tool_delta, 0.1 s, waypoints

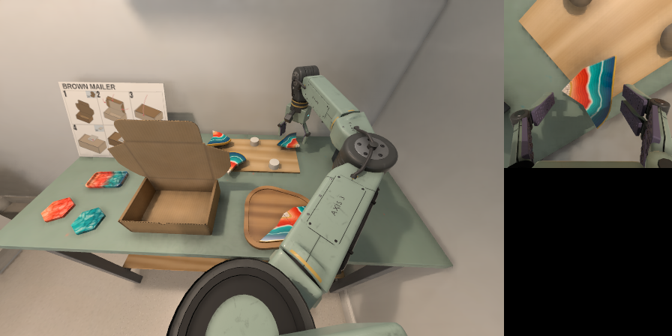R 180 450 609, 1 100 0, -77 0 64, 100. Base. Camera 515, 0 73 68, 100 0 0

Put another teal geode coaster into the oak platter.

R500499513499500500500 B500500500
